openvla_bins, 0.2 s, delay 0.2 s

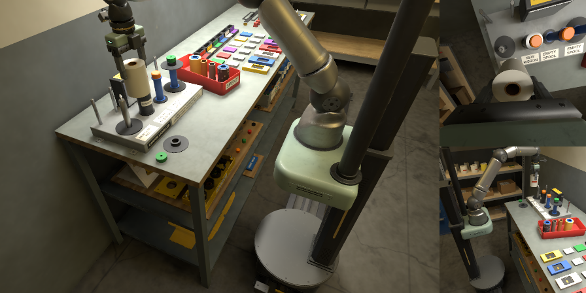R -270 -242 884, 2 74 67, 54 -57 62, 75. Base. Camera 1546, -1 -74 -67

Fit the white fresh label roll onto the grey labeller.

112 126 129 128 128 128 164 128 128 128
